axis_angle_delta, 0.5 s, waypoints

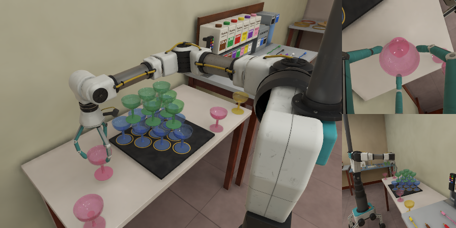R 606 -45 158, 0 0 -100, -26 97 0, 85, tips 0 -48 199, 43 25 200, -43 25 199. Base. Camera 64 422 771, 38 -75 -55, -89 -45 0

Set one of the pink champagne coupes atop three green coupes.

position: -0.6 -3.4 13.3; rotation: -0.72 0.69 0.00 0.3; gripper: 7.0; thumb: 0.0 0.5 -0.1; index: -0.6 -0.4 -0.1; middle: 0.6 -0.4 -0.1
